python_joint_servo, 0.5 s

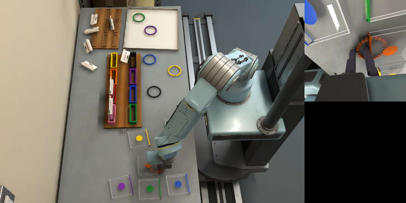R joints -57 41 -14 116 15 29 -72, 371 334 14, 0 0 -100, 100 3 0, 19. Torso joints 494. Base. Camera 442 833 1281, -2 -53 -85, -100 3 0
arm.servo_j([-1.002, 0.723, -0.239, 2.027, 0.254, 0.500, -1.259])
arm.gripper.move(0.019)
torso.move(0.494)
base.move(0.000, 0.000, 0.000)

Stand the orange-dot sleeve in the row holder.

arm.servo_j([-1.003, 0.722, -0.239, 2.028, 0.255, 0.499, -1.258])
arm.gripper.move(0.013)
